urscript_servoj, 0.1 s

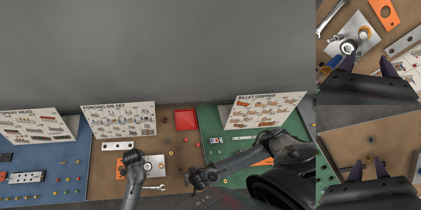R joints 1 42 -92 102 1 -60 115, 36 -153 42, 0 0 -100, 42 91 0, 38. L joints -14 6 -40 98 33 -83 -70, 272 71 115, 0 0 -100, 97 23 0, 70. Torso joints 768. Base. Head -29 69. Camera 209 -27 995, 32 -17 -93, -48 -88 0
servoj([0.0098, 0.7333, -1.5995, 1.7809, 0.0233, -1.0487, 2.0038]) # right
rq_move(152) # right
servoj([-0.2358, 0.1046, -0.6915, 1.7092, 0.5783, -1.4409, -1.2151]) # left
rq_move(64) # left
set_torso([0.768])
set_base([0.000, 0.000, 0.0000])
set_head([-0.5002, 1.1980])

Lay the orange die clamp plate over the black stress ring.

servoj([-0.2262, 0.1183, -0.6220, 1.7285, 0.3821, -1.4699, -1.4081]) # left
set_base([0.000, 0.000, -0.0003])
